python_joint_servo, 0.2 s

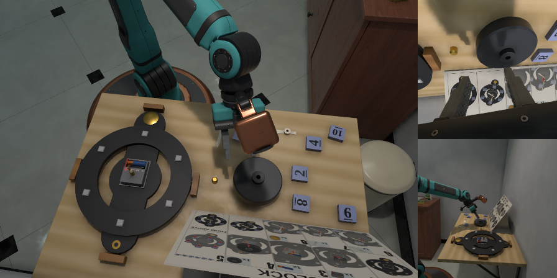R joints 74 -14 122 -26 45 46, 148 -540 104, -16 -55 -82, 96 -27 0, 50. Base. Camera -25 -801 741, 16 44 -88, 92 -40 -3
arm.servo_j([1.285, -0.250, 2.123, -0.453, 0.787, 0.808])
arm.gripper.move(0.050)
base.move(0.000, 0.000, 0.000)

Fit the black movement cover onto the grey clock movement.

arm.servo_j([1.242, -0.193, 2.094, -0.467, 0.769, 0.845])
base.move(0.000, 0.000, 0.001)
